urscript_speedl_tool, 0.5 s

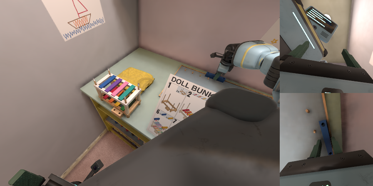R 526 512 585, 10 98 14, 54 -18 82, 33. L -145 245 -9, 17 -98 10, -93 -13 35, 110. Base. Head -30 50. Camera 551, 0 77 64, 100 0 0

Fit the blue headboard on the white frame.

speedl(in_tool([0.001, -0.002, 0.006, 0.00, 0.00, 0.00]), a=5) # right
rq_move(255) # right
speedl(in_tool([0.000, 0.000, 0.000, 0.00, 0.00, 0.00]), a=5) # left
rq_move(0) # left
set_base([0.000, 0.000, 0.000])
set_head([0.00, 0.00])
